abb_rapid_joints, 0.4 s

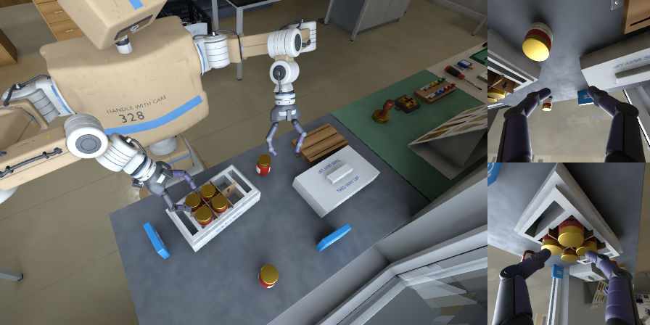R joints 105 20 -85 115 -68 -9 41, 408 -10 124, 33 46 -82, -82 57 0, 55, tips 0 -37 146, 0 35 146. L joints 109 67 -78 129 -83 -1 44, 425 320 151, 51 -19 -84, 34 94 0, 58, tips 0 38 146, 0 -37 146. Torso joints 408. Base. Camera 750 -44 741, -49 31 -82, 51 86 2
T_ROB_R: MoveAbsJ [104.9,19.7,-84.6,114.9,-67.9,-9.2,41.3], vmax, fine, tool0;
T_ROB_R: g_MoveTo 55.1;
T_ROB_R: Set_thumb [0.0,-36.9,146.0];
T_ROB_R: Set_index [0.0,34.8,146.5];
T_ROB_L: MoveAbsJ [109.0,66.6,-78.2,128.8,-82.5,-1.2,43.9], vmax, fine, tool0;
T_ROB_L: g_MoveTo 58.3;
T_ROB_L: Set_thumb [0.0,38.1,145.9];
T_ROB_L: Set_index [0.0,-36.8,146.3];
Set_torso [407.7];
Set_base [0.0,0.0,0.0];

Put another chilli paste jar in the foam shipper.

T_ROB_R: MoveAbsJ [115.2,31.3,-84.8,122.6,-70.9,-1.5,50.8], vmax, fine, tool0;
T_ROB_R: g_MoveTo 55.4;
T_ROB_R: Set_thumb [0.0,-36.4,146.1];
T_ROB_R: Set_index [0.0,36.0,146.5];
T_ROB_L: MoveAbsJ [116.2,63.9,-91.1,132.3,-75.9,5.5,36.9], vmax, fine, tool0;
T_ROB_L: g_MoveTo 58.5;
T_ROB_L: Set_thumb [0.0,37.3,146.0];
T_ROB_L: Set_index [0.0,-36.9,146.3];
Set_torso [408.7];
Set_base [0.1,0.0,0.0];
